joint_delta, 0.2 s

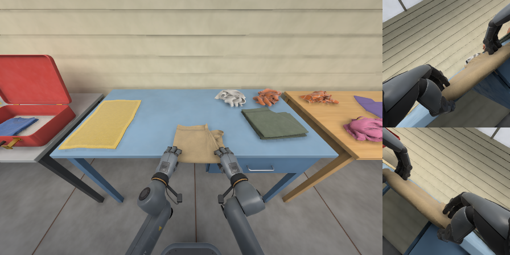R joints -31 9 -26 125 -24 -13 21, 479 -132 829, 68 16 -71, 69 16 70, 38, tips 17 20 124, 26 75 125, 6 73 125, -15 72 121. L joints -27 8 -32 117 -61 -13 57, 482 67 833, 70 -17 -70, -68 16 -72, 35, tips 17 -21 123, 26 -74 125, 6 -71 125, -15 -71 121. Torso joints 598. Base. Head 0 43. Camera 133 0 1358, 73 0 -68, 0 -100 0

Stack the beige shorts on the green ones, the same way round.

R503502500503501494501492t500504500i500495500m500495500r500495500 L514524495502497484526493t500496500i500505500m500505500r501506500 B500500500
